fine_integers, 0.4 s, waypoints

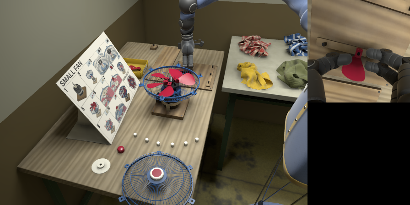R 675 -413 35, -8 -1 -100, -30 95 1, 26, tips 0 -25 159, 15 23 160, -15 23 160. Base. Camera 316 779 782, 35 -70 -62, -91 -41 -4
67482,-41296,3547,4685,-30281,-7,2583,0,-2502,15853,1517,2331,16011,-1517,2330,15997,0,0,0

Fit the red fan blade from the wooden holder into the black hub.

67453,-41259,2075,4692,-30322,-15,2665,0,-2547,15863,1517,2374,16005,-1517,2374,15991,3,1,-1
